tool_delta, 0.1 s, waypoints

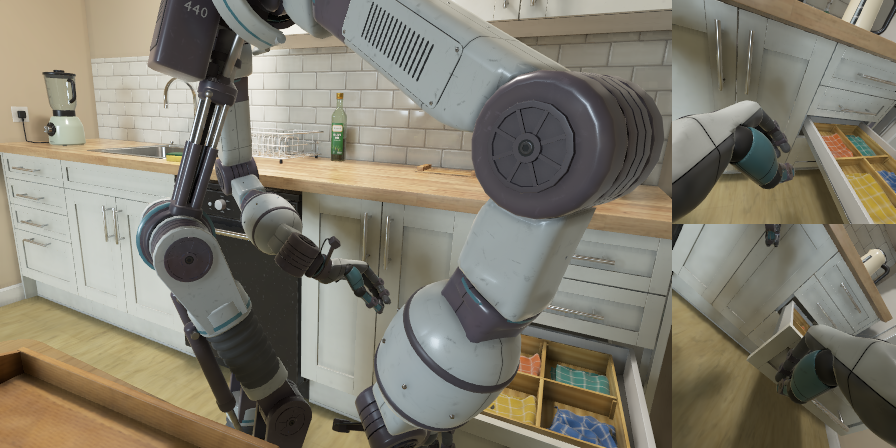R 200 606 659, 34 93 9, 46 -25 85, 0, tips 21 51 153, 31 65 155, 6 63 154. L 124 469 1017, 66 70 -28, -40 2 -92, 21, tips 22 -37 154, 30 -78 155, 6 -79 154. Base. Camera 1128, 1 25 97, 100 -3 0

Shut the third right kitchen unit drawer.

R501520505t501503499i499497499m500500500 L500500500t500501499i500500499m500500500 B500500500
